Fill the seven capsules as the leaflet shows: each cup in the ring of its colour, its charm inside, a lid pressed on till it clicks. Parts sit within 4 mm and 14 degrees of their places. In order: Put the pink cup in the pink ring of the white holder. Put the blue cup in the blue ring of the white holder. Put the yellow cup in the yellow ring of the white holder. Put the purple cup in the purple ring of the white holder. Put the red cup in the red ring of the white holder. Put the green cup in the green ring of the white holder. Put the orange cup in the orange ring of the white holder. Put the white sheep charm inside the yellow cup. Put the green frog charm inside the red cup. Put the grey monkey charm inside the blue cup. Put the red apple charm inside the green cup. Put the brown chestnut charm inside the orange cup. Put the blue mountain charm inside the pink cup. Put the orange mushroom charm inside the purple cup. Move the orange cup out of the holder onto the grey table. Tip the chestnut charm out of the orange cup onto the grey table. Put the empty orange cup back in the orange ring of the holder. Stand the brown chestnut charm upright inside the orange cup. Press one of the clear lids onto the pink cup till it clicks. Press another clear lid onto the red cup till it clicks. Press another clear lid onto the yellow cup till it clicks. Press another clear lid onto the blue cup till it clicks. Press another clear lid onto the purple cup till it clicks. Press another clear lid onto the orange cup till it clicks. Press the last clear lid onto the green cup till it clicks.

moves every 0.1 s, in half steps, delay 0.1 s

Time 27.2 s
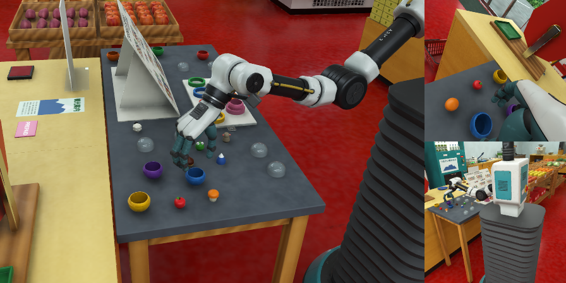C533 R500643448501600500422501438062t515508624i524585626m506585625r490540566l479540559e592609489

hold
R502514500
R502532500502500502500
R502542502
R502536500
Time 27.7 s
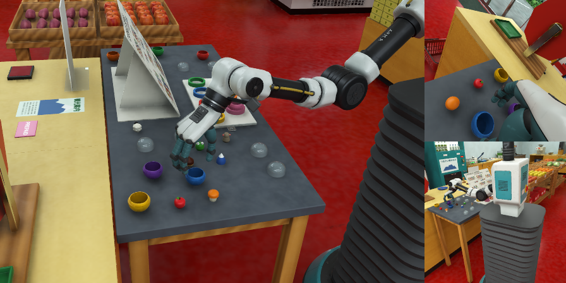C533 R500647448500600500422501438062t515508624i524585626m506585625r490540566l479540559e592610489

R502528500
R502520500t500505500i500496500m500495500
R502512500
R502504500t500505500i500496500m500495500
Rt500504500i500495500m500495500
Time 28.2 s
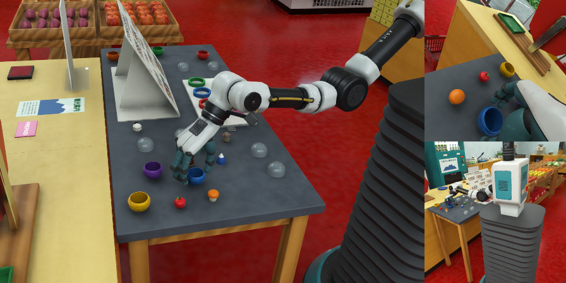C533 R500654449500600500422500438054t515512624i524582626m506581625r490540566l479540559e593611489

Rt500504500i500495500m500495500
Rt500504500i500495500m500495500
Rt500504500i500494500m500495500
Rt500499500i500494500m500501500
Rt500501500i500499500m500499500
